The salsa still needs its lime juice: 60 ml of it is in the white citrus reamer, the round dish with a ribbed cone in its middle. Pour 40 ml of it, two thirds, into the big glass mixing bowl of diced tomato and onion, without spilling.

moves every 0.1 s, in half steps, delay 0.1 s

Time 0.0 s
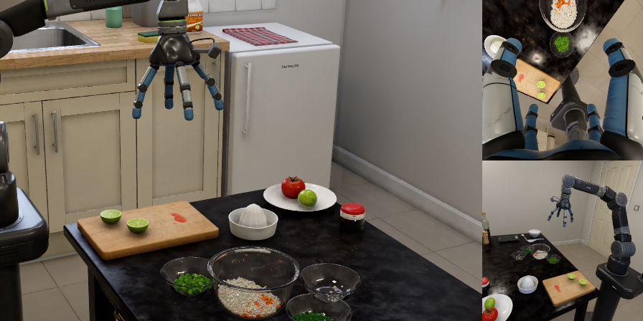C520 R473618644509599486405504469150t500414647i586500647m500586647r414500647e380579638

hold
R502504506
R507512513500496498500
R517528531500490498500
R528544550502484496500
R540562571501476494500
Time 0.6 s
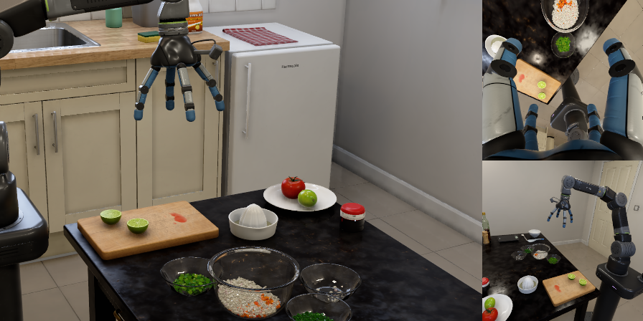C520 R473619646510599486405505468150t500414647i586500647m500586647r414500647e380579638

R547574582503472490500
R552580590503468488500
R552582594503468488500
R554582596503466490500
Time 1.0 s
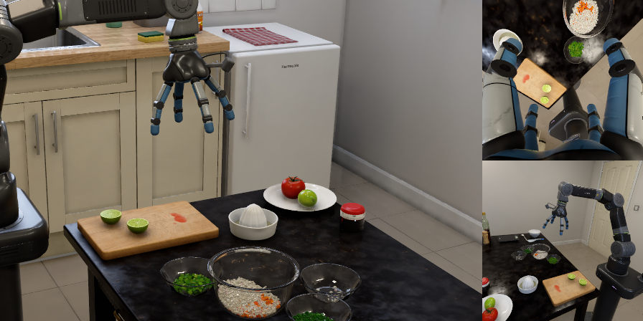C520 R481630658516598489412509454150t500414647i586500647m500586647r414500647e385580637

R554584596503466490500
R554586594503466490500
R554586594503466488500
R552586592503466488500
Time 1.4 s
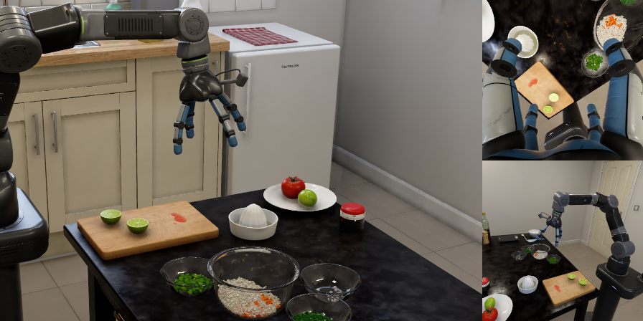C520 R490644674523597494423515438150t500414647i586500647m500586647r414500647e394584637

R554588592503466488500
R554590588503468488500
R554592588503468488500
R553594584503468488500
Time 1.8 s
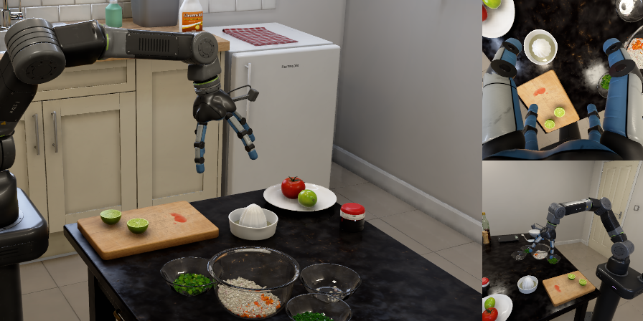C520 R497656687529596499435519427150t500414647i586500647m500586647r414500647e405590638

R553596582503468490500
R550598572501474492500
R545596562501480494500
R538584545
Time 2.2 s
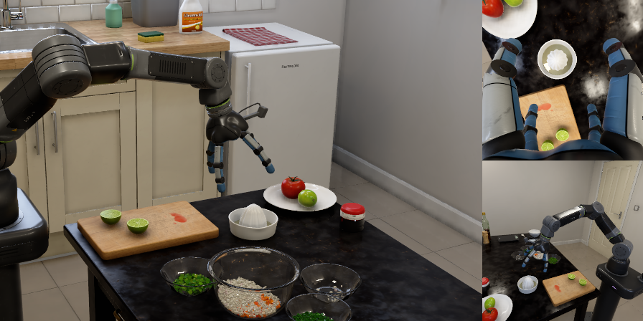C520 R507673703534594507452524416150t500414647i586500647m500586647r414500647e417598641

R526564528
R515540515
hold
hold
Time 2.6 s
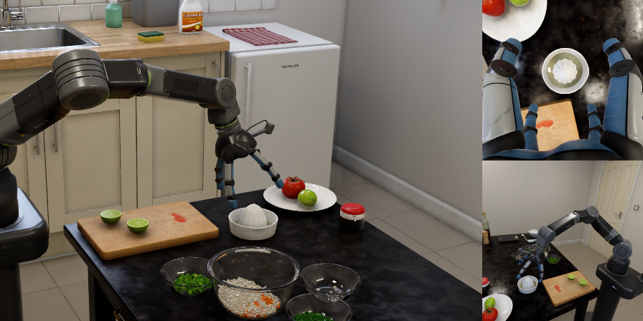C520 R512685709535593509456525414150t500414647i586500647m500586647r414500647e424605644

hold
R500500500
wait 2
R502506498t500503500i497500500m500497500r503500500
R506516498498500504500t500505500i495500500m500495500r505500500
R512534497497500510500
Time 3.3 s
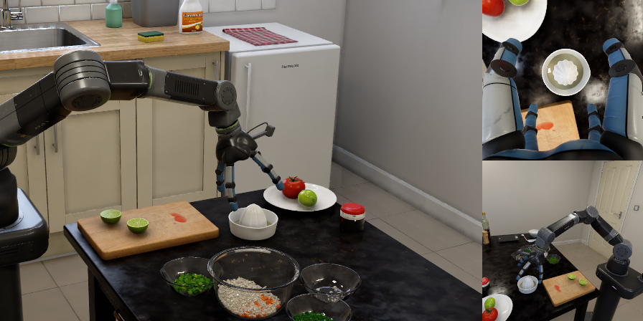C520 R513686709535593509456525414150t500415647i585500647m500585647r415500647e424605644

R516550497496498518500t500504500i496500500m500496500r504500500
R516572497494498525500t500503500i496500500m500496500r504500500
R516586495492500527500t500503500i496500500m500496500r504500500
R512588497494500521500t500503500i496500500m500496500r504500500
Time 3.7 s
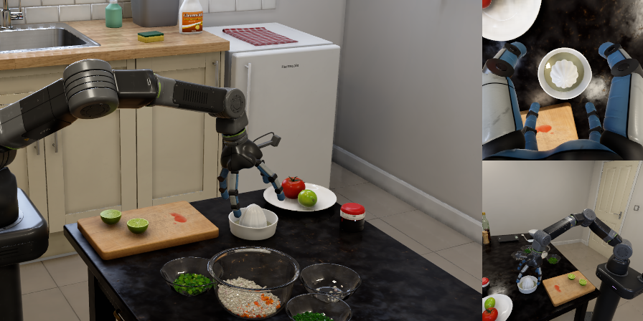C520 R514691709529595508455521413143t500421647i579500647m500579647r421500647e429611647

R508578497t500503500i496500500m500496500r504500500
R504558500t500503500i496500500m500496500r504500500
R502540500t500503500i496500500m500496500r504500500
R502522500t500503500i496500500m500496500r504500500
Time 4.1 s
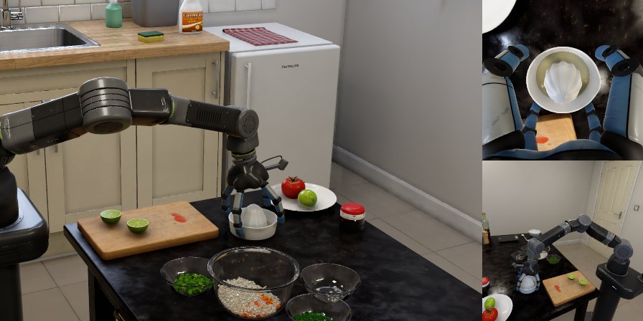C520 R516706708518598505453513413132t500425647i573500647m500573647r427500647e435620650

R500510498500500500500t500503500i496500500m500496500r504500500
Rt500503500i496500500m500496500r504500500
R500500500t500503500i496500500m500496500r504500500
Rt500503500i496500500m500496500r504500500
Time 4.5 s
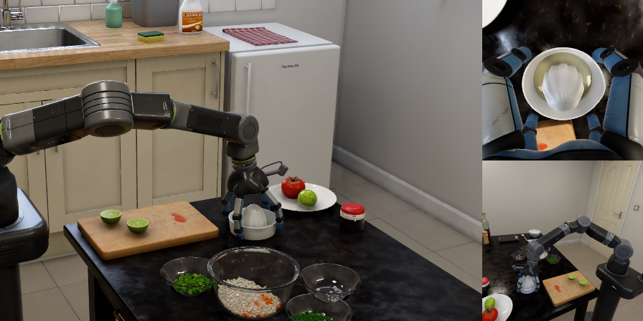C520 R516709708518598505453513413123t500429647i568500647m500569647r432500647e436621650

Rt500503500i496500500m500496500r504500500
Rt500504500i501500500m500501500r504500500
Rt500504500i501500500m500501500r499500500
Rt500504500
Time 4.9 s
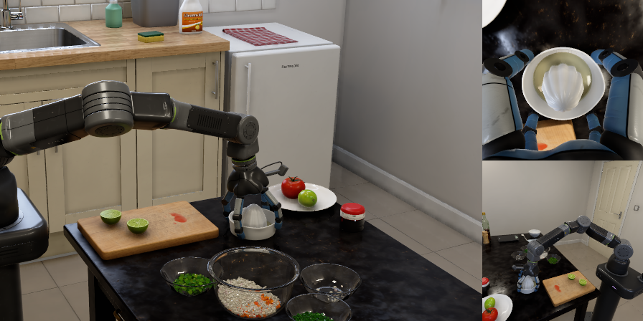C520 R516709708518598505453513413117t500433647i566500647m500566647r434500647e436621650

Rt500501500i495500500m500495500r505500500
Rt500507500i487500500m500486500r514500500
Rt500512500i479500500m500478500r521500500
Rt500514500i479500500m500478500r522500500
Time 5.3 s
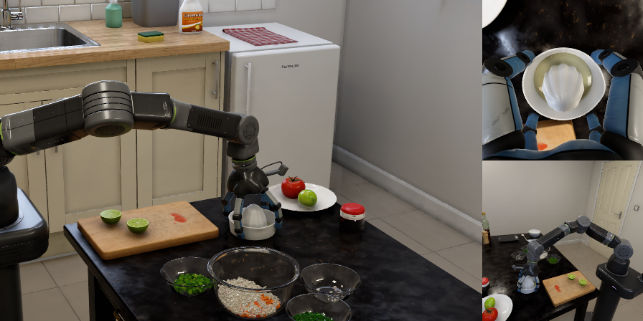C520 R516709708518598505453513413116t500435647i566500647m500566647r435500647e436621650

R500498500t500513500
R500492500
R500482500r521501499
R500464500
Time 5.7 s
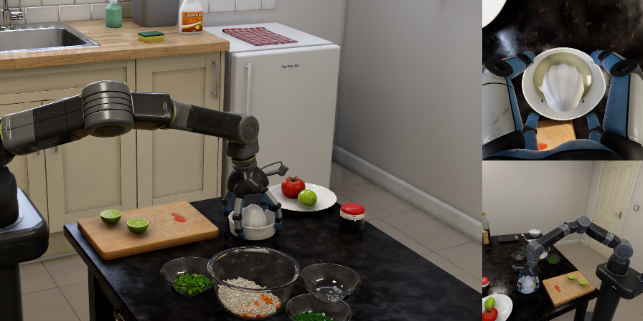C520 R516709708518598505453513413113t500436647i564500647m500565647r436500647e436621650

R500446500
R500434500
R500430500
R500442500
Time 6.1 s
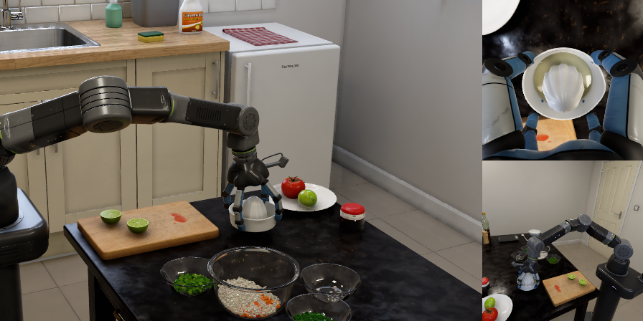C520 R516703708518598505453513413113t500436647i564500647m500565647r436500647e434618650

R500460500
R500478500
hold
hold
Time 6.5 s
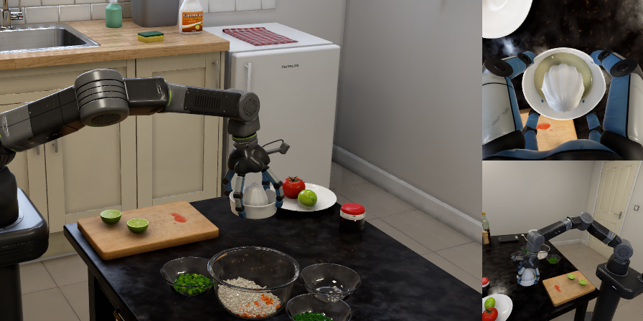C520 R516694708519598505453513413113t500436647i564500647m500565647r436500647e433615650

hold
R500490500
R500480498
R499462490500504500500
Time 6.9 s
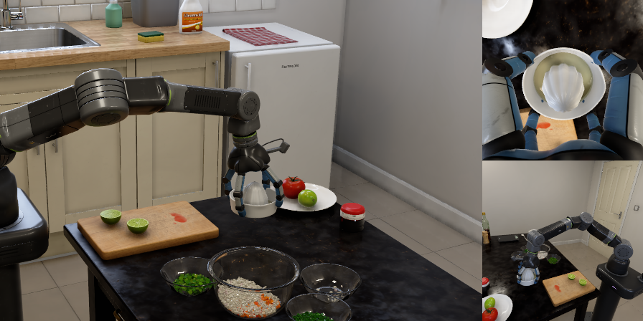C520 R516694708518598505453513413113t500436647i564500647m500565647r436500647e433615650

R502450476500508500500
R504440450500514500500
R504438425500518500500
R505444397500524500500
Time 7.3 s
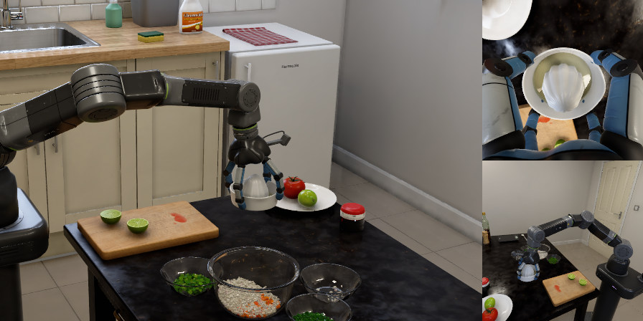C520 R516687705519598504450513414113t500436647i564500647m500565647r436500647e431612649

R506456381500526500500
R507470369500530500500
R507480365500530500500
R507486363502530502500
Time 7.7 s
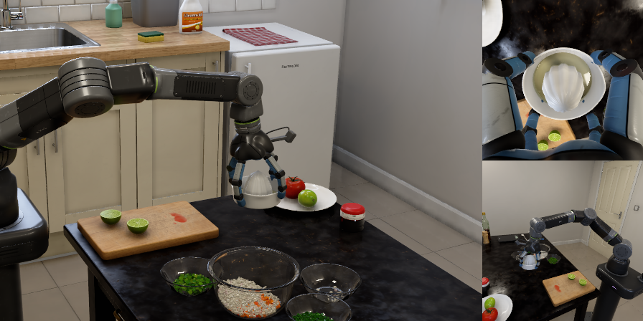C520 R517679687519598502439513422113t500436647i564500647m500565647r436500647e426608642

R509488363506528501500e473506442
R508490361514528499500
R508492361522528498500
R507494365526528496500
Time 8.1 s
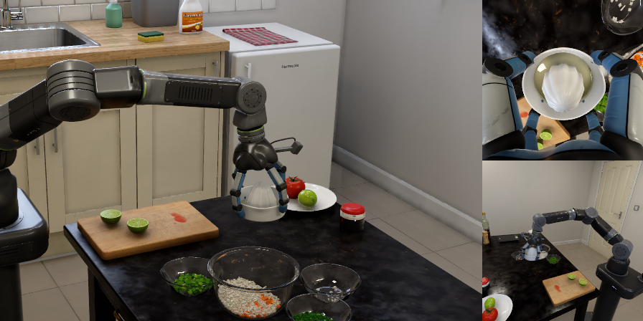C520 R519677665519598502427515433113t500436647i564500647m500565647r436500647e421608633

R506496375528526496500
R505498391524522496500
R504500409520516496500
R503498436
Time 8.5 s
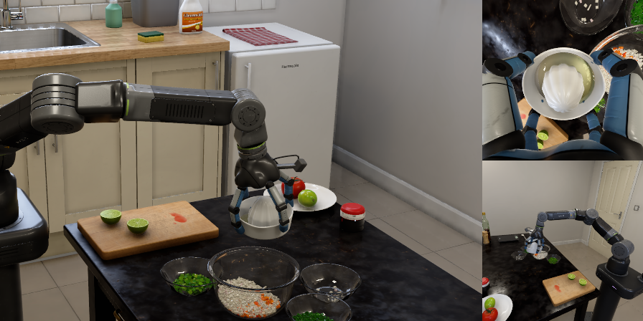C520 R520677644522597513418525448113t500437647i564500647m500565647r436500647e416612622

R500500458508504497500m498478499r520502499
R500498478
hold
hold
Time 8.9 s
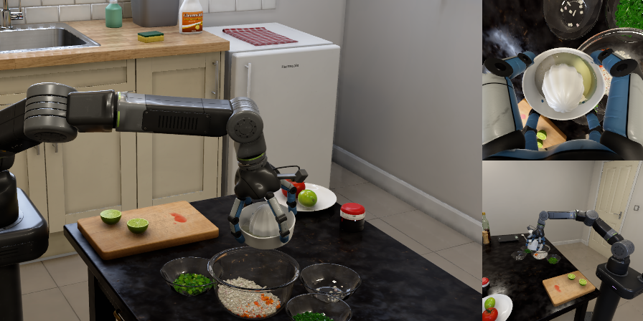C520 R521677636524595518417530453113t500437647i564500647m500565647r436500647e414615619

R500500498
hold
hold
hold
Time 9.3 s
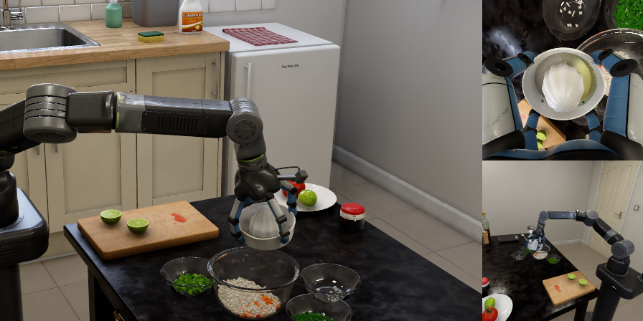C520 R521677635524595518417530453113t500437647i564500647m500565647r436500647e414615618

hold
hold
hold
hold
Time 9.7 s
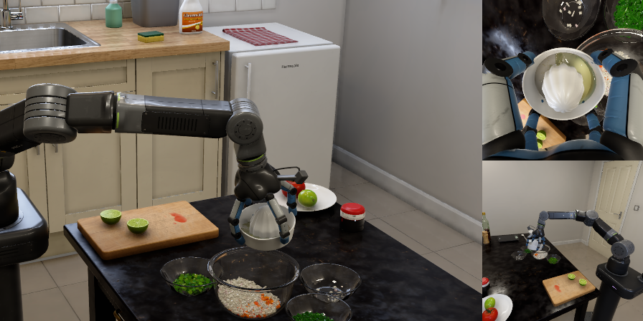C520 R521677635524595518417530453113t500437647i564500647m500565647r436500647e414615618

hold
hold
R500498500
hold
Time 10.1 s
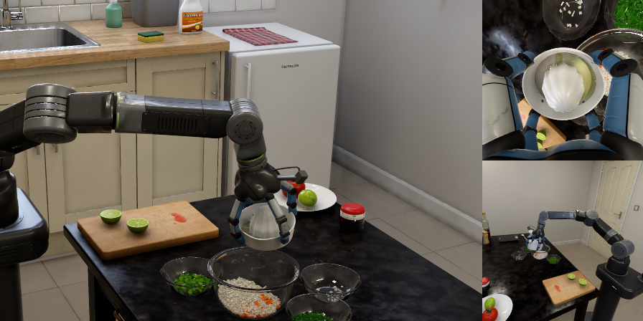C520 R521677635524595518417530453113t500437647i564500647m500565647r436500647e414615618

hold
hold
hold
hold
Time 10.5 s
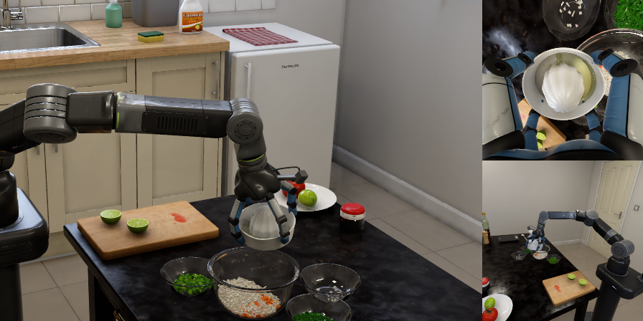C520 R521677635524595518417530453113t500437647i564500647m500565647r436500647e414615618

hold
hold
hold
hold
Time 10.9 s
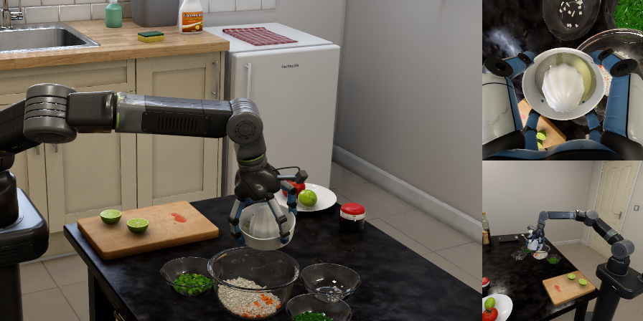C520 R521677635524595518417530453113t500437647i564500647m500565647r436500647e414615618

hold
hold
R500498500504500500500
R500500498508500499500
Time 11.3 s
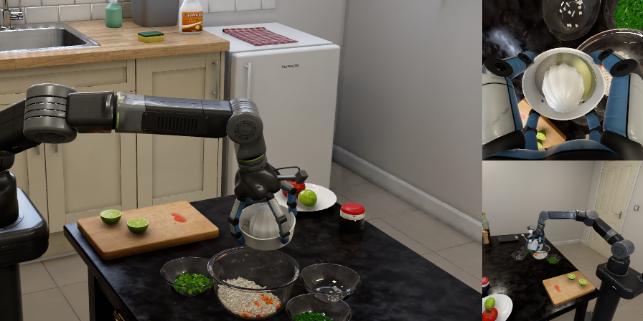C520 R521677635524595518417530453113t500437647i564500647m500565647r436500647e414615618

R500502496516500497500
R498504494522500494500
R498504494529500492500
R498504494533500491500
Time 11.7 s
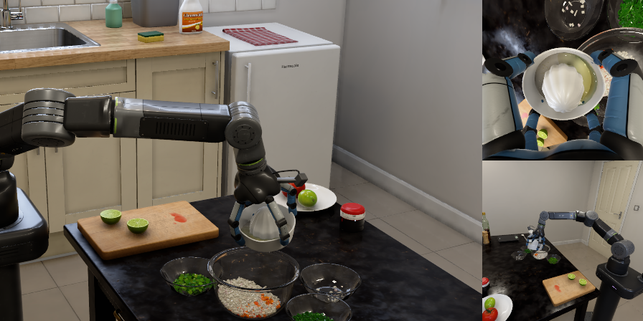C520 R521677635525594524417534455113t500437647i564500647m500565647r436500647e413617616

R497500492533500491500
R499498490531500491500
R499494490529500492500
R499494490528500494500e488542473
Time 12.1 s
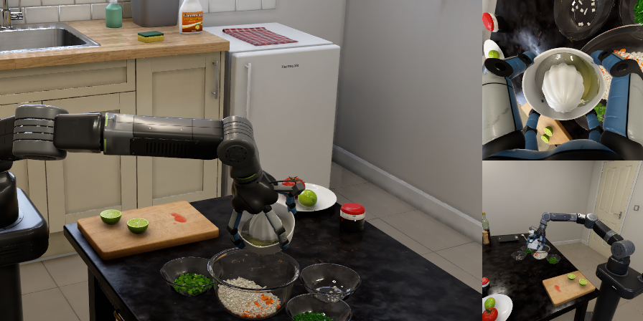C520 R520677635529588539419544461113t500437647i564500647m500565647r436500647e410623610

R497492492526500494500e490544475
R497492492524500494500e490546477
R497490492522500494500
R497490490522500494500
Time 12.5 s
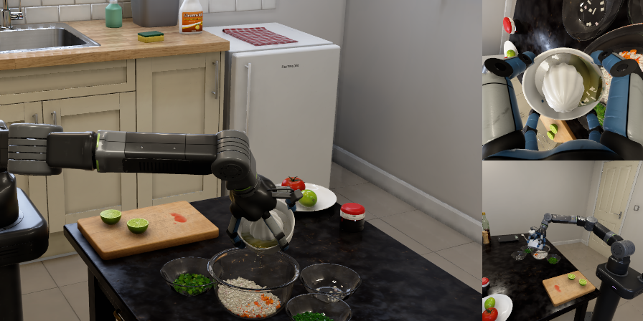C520 R520676634533578553421553470113t500437647i564500647m500565647r436500647e408630606

R497490492520500494500
R497492492520500496500e495536486
R497492492518500496500e497536488
R497494492516500497500e497538490
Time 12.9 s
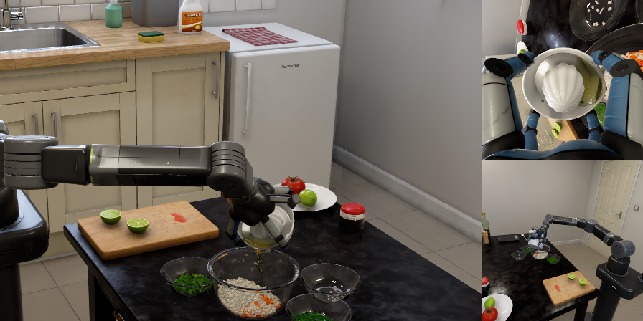C520 R520674633535571561423559476113t500437647i564500647m500565647r436500647e407635603

R498494494514500497500
R500494496512500497500
R500496496510500497500
R500496496508500497500
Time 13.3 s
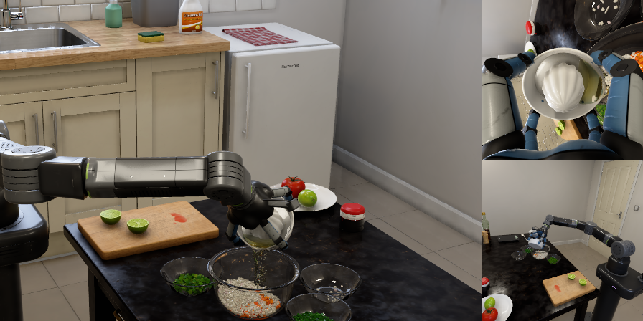C520 R520673632536565567424562481113t500437647i564500647m500565647r436500647e407640602

R498498498506500499500
R498498498504500500500e500514498
hold
R500498498
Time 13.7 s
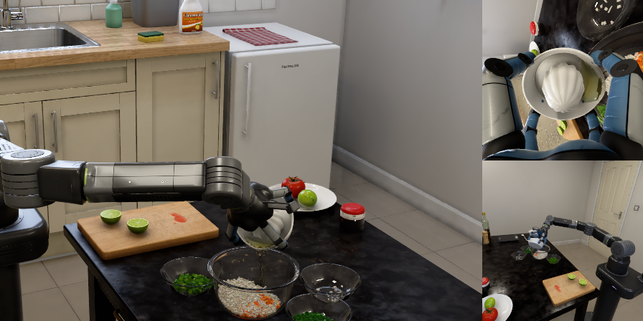C520 R519673631536562569424563483113t500437647i564500647m500565647r436500647e406642601

hold
hold
hold
hold
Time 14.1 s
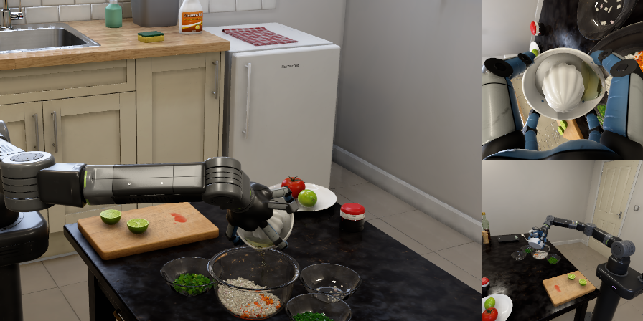C520 R519673631537562570424563484113t500437647i564500647m500565647r436500647e406643601

hold
hold
R500500502496500500500
R502502504490500503500
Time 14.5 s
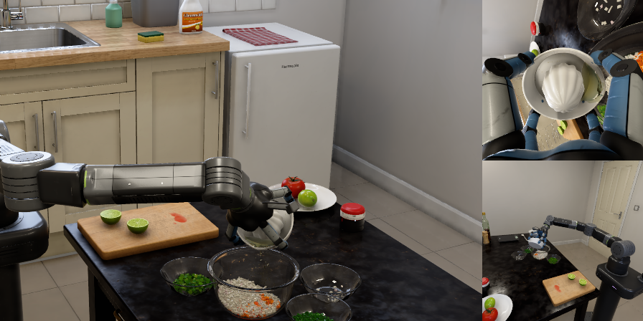C520 R519673631537562570424563484113t500437647i564500647m500565647r436500647e406643601

R503506510480500506500
R503510514471500508500
R504516518461500509500
R504518518457500510500
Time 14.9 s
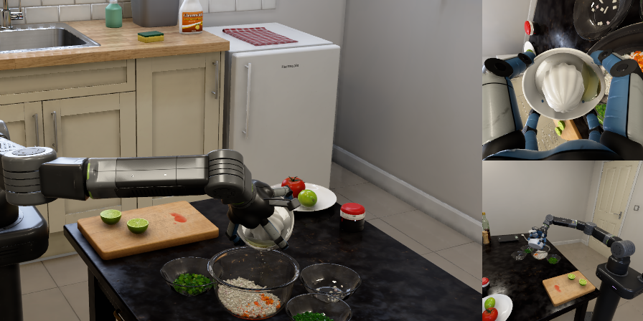C520 R520674632535568564423560478113t500437647i564500647m500565647r436500647e407640602

R503516516453500512500
R503510514453500512500
R503502514453500512500
R503496512453500512500
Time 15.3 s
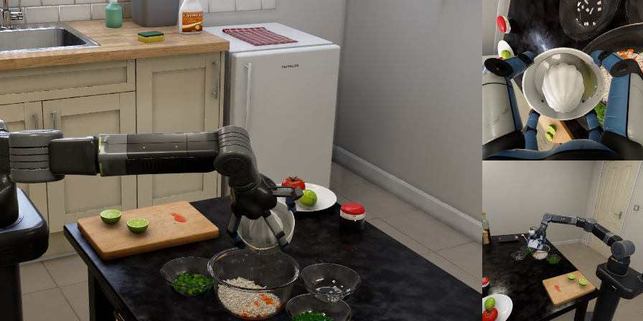C520 R520677634530584545420548465113t500437647i564500647m500565647r436500647e410631607

R503492512453500512500
R502492518453500512500
R499494534455496512500
R499496554457492510500
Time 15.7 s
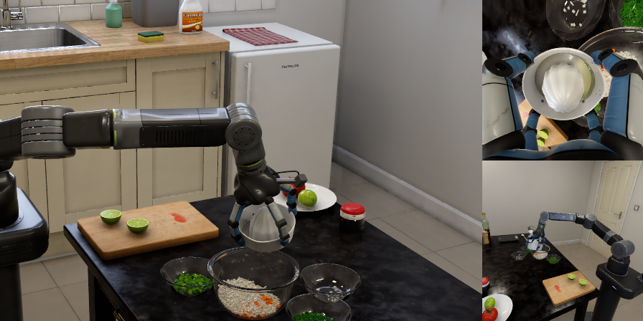C520 R521677636524595521417532454113t500437647i564500647m500565647r436500647e414621614

R497500585462484507500
R495504609468480505500
R493504627478474504500
R491502635488472501500
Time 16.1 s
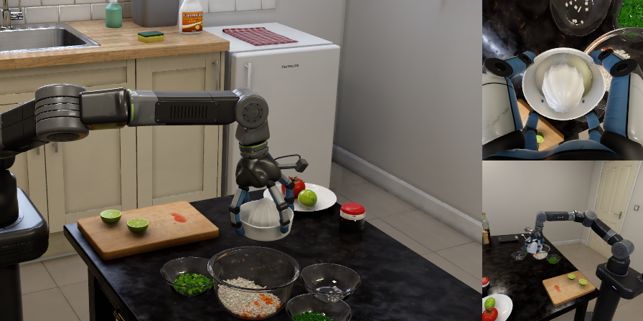C520 R520677646519598501419517443113t500437647i564500647m500565647r436500647e419615624

R491502637494472501500
R492502639498472500500
R492504639500472500500
R492510639502472500500
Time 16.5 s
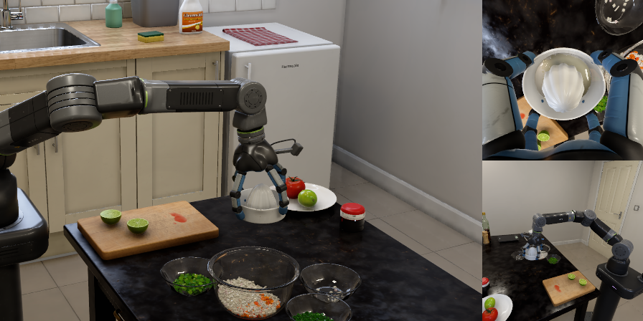C520 R519678668519598498429513431113t500437647i564500647m500565647r436500647e423613632

R491520637502470500500
R493532633500470500500
R492552623500472500500
R493570611500474500500
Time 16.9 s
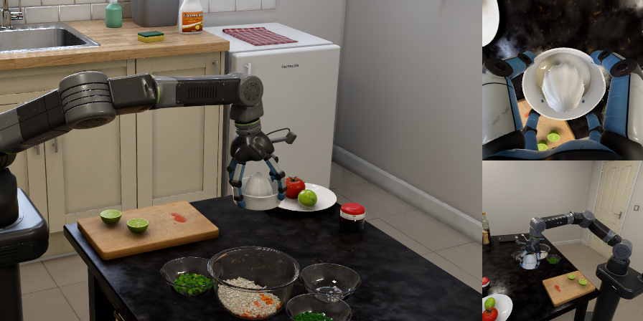C520 R517681691519598502441513420113t500437647i564500647m500565647r436500647e428614640

R495594585502480500500e535550531
R497606558502486500500
R497608530
R497594514500496500500
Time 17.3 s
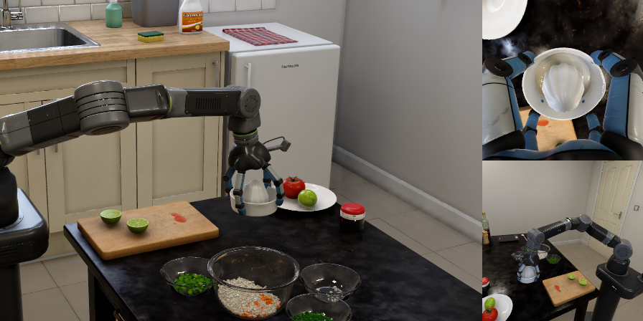C520 R516694706518598504452513413113t500437647i564500647m500565647r436500647e434621646

R498568504
R500546502
R500524500
hold
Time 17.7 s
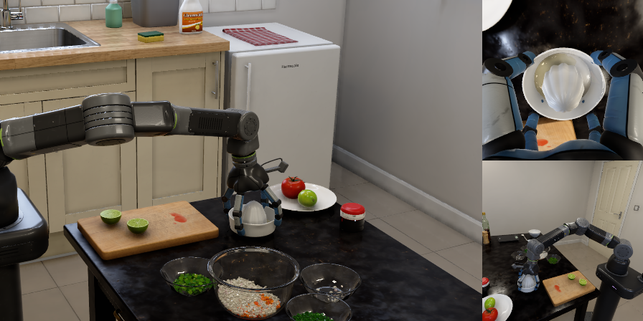C520 R516707708518598505453513412113t500437647i564500647m500565647r436500647e437626647

hold
hold
R500498500
hold
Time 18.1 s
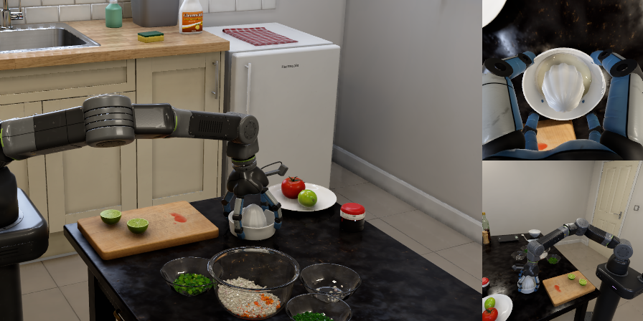C520 R516709708518598505453513412113t500437647i564500647m500565647r436500647e437627647

hold
Rt500506500i490499500m499489500r510501500
R500498500t500499500i500500501m500500501r500500501
R500496500i501500500m500501500r499500500
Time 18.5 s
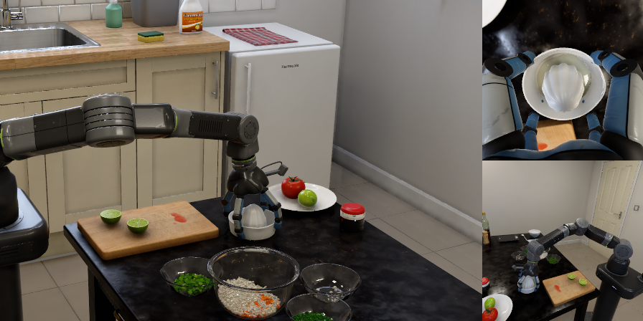C520 R516709708518598505453513412113t500436647i564500647m500565647r436500647e437627647

Rt500499500i501500500m500501500r499500500
R500496500t500498500i502500500m500501500r499500500
R500496500t500497500i502500500m500502500r498500500
R500492500t500491500i509500500m500508500r491500500
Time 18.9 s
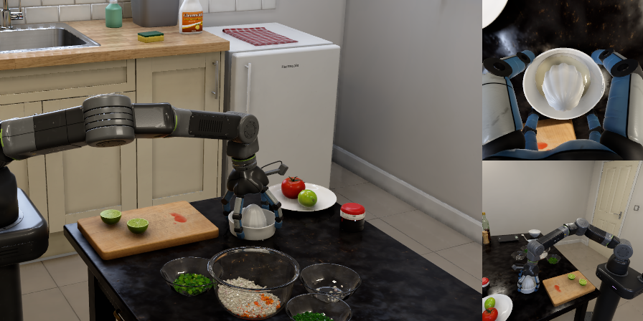C520 R516708708518598505453513412118t500434647i567500647m500568647r434500647e437627647

R500484500t500488500i513500500m500513500r487500500
R498462498t500483500i516500500m500516500r484500500
R498440498t500489500r489500499
R494412499502500496500t500494500m500504500
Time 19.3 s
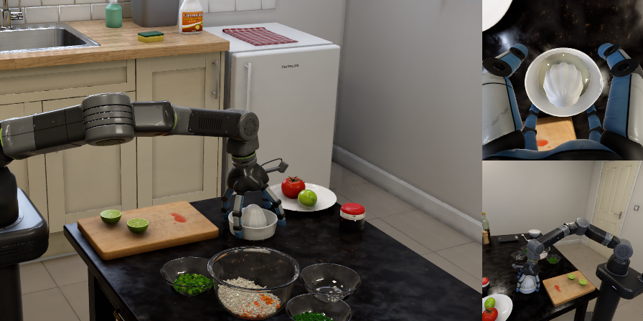C520 R516707708518598505453513412140t500423647i578501647m500579647r423500647e436626647

R488392499503500490500t500498500r498500500
R477382494505500484500t500499500
R471380492504500478500e444428459
R467394493504500478500t500501500
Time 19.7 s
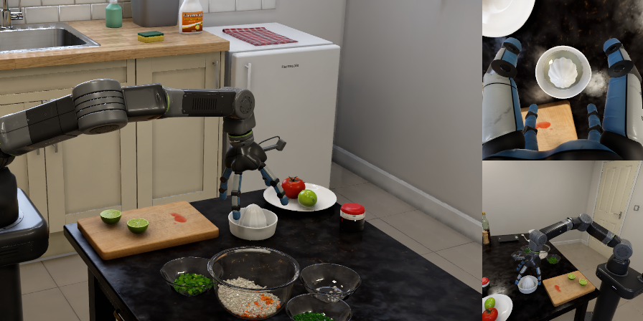C520 R514690708523597506454516413150t500413647i586500647m500586647r414500647e432617644

R469410493504500480500
R475434494503500486500
R482456496
R490476499
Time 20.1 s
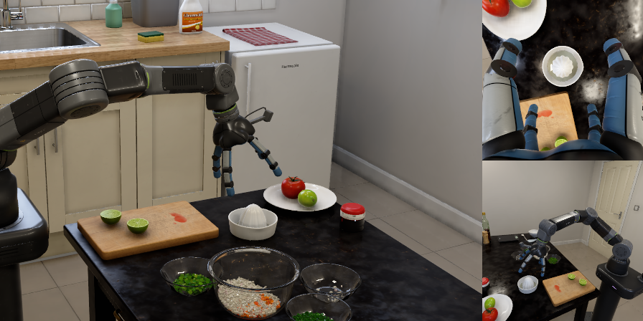C520 R510674706534594508456524413150t500414647i586501647m500586647r414500647e423607638

hold
hold
hold
hold
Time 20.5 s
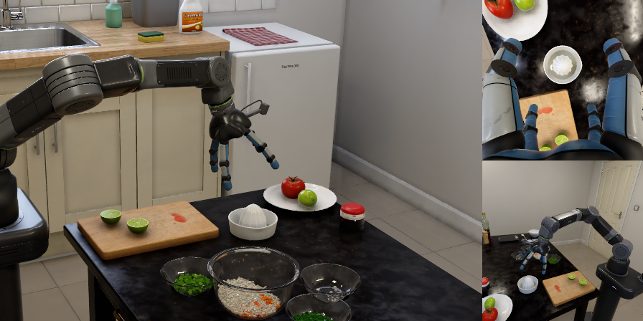C520 R508671706535593508457524413150t500414647i586501647m500586647r414500647e421605637

hold
hold
hold
hold
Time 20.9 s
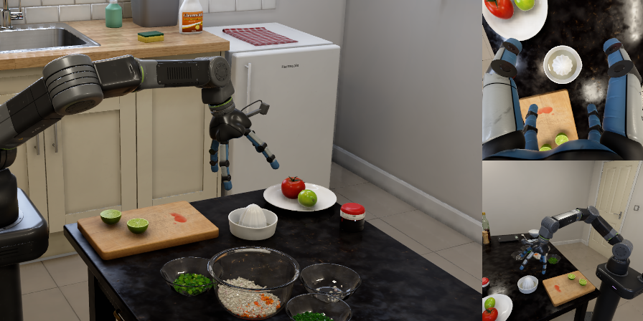C520 R508671706535593508457524413150t500414647i586500647m500586647r414500647e421605637

hold
hold
hold
hold
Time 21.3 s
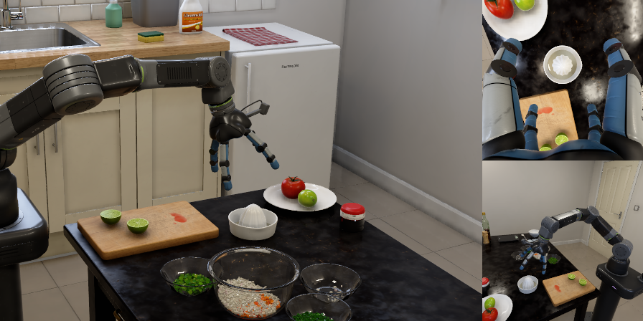C520 R508671706535593508456524413150t500414647i586501647m500586647r414500647e421605637

hold
hold
hold
hold
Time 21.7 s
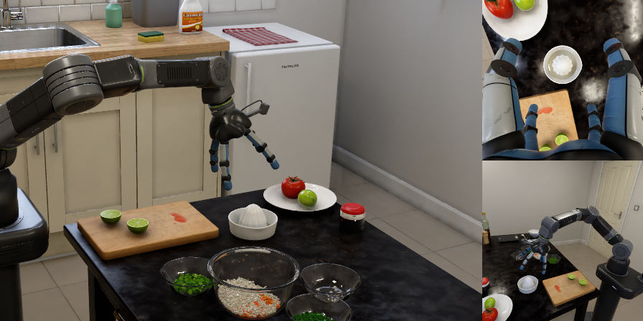C520 R509671706535593508457524413150t500414647i586501647m500586647r414500647e421605637

hold
hold
hold
hold
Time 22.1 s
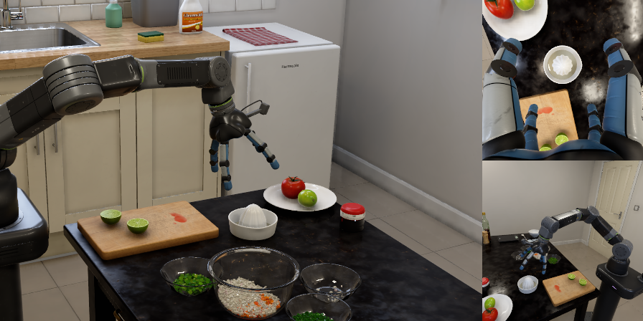C520 R508671706535593508456524413150t500414647i586501647m500586647r414500647e421605637

done
